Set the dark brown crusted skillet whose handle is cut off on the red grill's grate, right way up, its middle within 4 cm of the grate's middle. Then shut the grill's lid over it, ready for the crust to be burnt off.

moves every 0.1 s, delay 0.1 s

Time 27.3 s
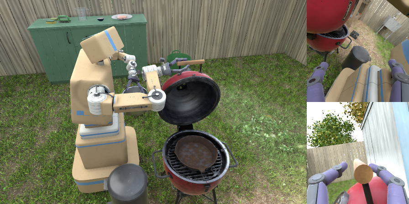C538 R546626512595468505511520403044t500470646i500531646e503648451 L466696541519540410426446460126t500575646i500426647e419672647

hold
R499499498
hold
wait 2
R498498498501498500500t500505500i500495500
R497497497502496501500
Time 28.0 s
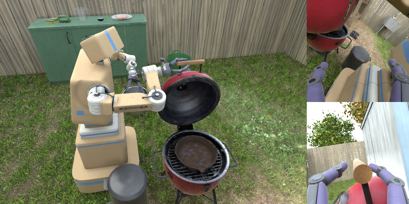C538 R546626512595468505511520403044t500470646i500531646e503648450 L466696541519540410426446460126t500575646i500426647e419672647

R498497496502496501500t500505500
R499497495502496501500t500504500i500495500
R499497493502497501500t500501500i500499500
R500498489503499500500t500507498i500490498
R501498483505500501500t500501500i500498500
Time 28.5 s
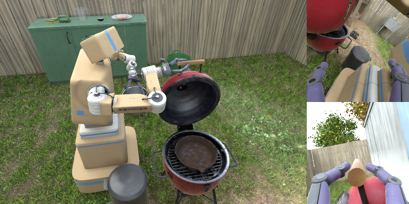C538 R546626510595470510517523404032t500476646i500524646e503648446 L466696541519540410426446460126t500575646i500426647e419672647

R503498476507501501500t500509498i500491498
R505499467510501501500t500516495i500485495
R506499462512500502500t500519494i500482493
R506501460514500502500t500501500i500507502
R505502460516501502500i500510503
